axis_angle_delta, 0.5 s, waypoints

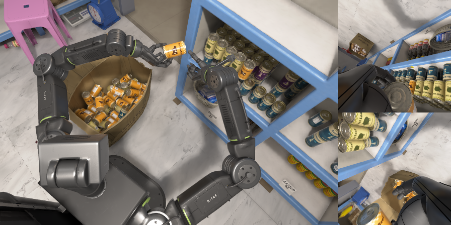R 602 28 754, 30 95 -1, 17 -7 -98, 71, tips 12 -3 105, 20 81 106, 5 81 106, -8 34 56, -18 32 50. L 584 128 742, 93 -38 -3, 30 69 66, 46, tips 13 -9 104, 20 -67 105, 5 -69 105, -8 -36 47, -19 -35 43. Base. Camera 87 -184 1364, 41 21 -89, 58 -81 7

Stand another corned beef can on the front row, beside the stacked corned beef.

right position: 1.7 6.2 -0.2; rotation: -0.29 0.38 0.88 1.3; gripper: 6.3; thumb: 0.0 0.4 0.0; index: 0.0 -0.4 0.0; middle: 0.0 -0.6 0.0; ring: 0.0 0.0 -0.1; little: -0.1 0.0 -0.1
left position: 0.0 0.1 0.0; rotation: -0.82 -0.57 -0.02 0.1; gripper: 3.1; thumb: 0.2 -3.5 -0.9; index: -0.2 1.8 -0.4; middle: 0.0 1.9 -0.5; ring: 0.0 0.1 0.0; little: 0.0 0.0 0.0
base: 0.0 0.0 0.0
